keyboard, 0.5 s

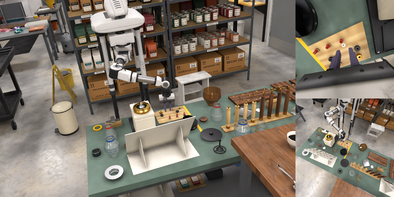R 26 1036 1689, -1 100 1, -100 -1 -5, 25. Base. Camera 1117, -6 48 88, 99 12 0

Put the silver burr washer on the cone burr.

> d3 f31 w3
